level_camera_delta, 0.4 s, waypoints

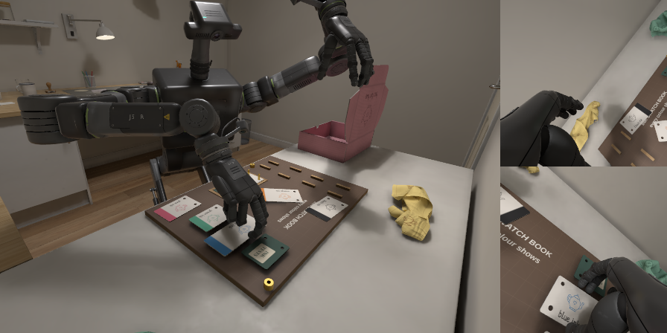R -3 323 426, -1 100 -1, 75 0 -66, 51, tips 15 14 124, 24 80 125, 6 80 125, -10 40 66, -21 39 59. L 215 54 653, 0 100 0, -47 0 88, 96, tips 15 12 123, 21 -106 124, 4 -106 125, -13 -107 122, -28 -104 102. Camera 1121, 2 42 91, 100 -4 0

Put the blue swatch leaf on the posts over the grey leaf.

R500506500500500500499t500501500i500499500m500500500l499500499 L500500500500500500500
